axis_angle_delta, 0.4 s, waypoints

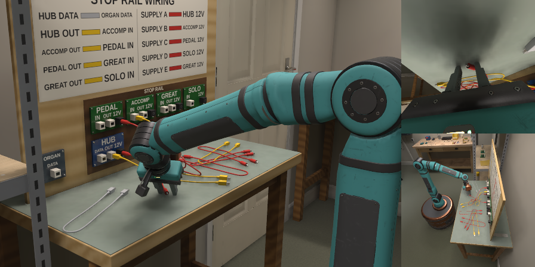R 606 -201 876, 18 -59 -79, 96 29 0, 31. Base. Camera -80 788 1374, 49 -83 -27, -86 -51 1

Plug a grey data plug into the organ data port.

position: 0.9 0.5 3.0; rotation: 0.35 -0.01 0.94 0.3
base: 0.0 0.0 0.0
